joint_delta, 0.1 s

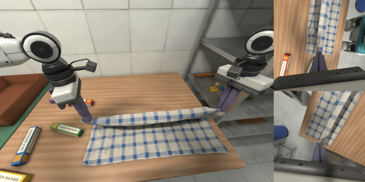R joints 117 73 -110 111 99 -101 -69, 376 -391 159, -10 -8 -99, 96 26 -12, 2. L joints 107 44 -99 112 110 -87 -8, 390 158 158, -9 -7 -99, -96 -27 11, 2. Torso joints 345. Base. Head -6 43. Camera 152 -9 499, 73 -8 -68, -11 -99 0

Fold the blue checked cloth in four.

R480563492563495513507498 L484510480567484516545498 B500500500
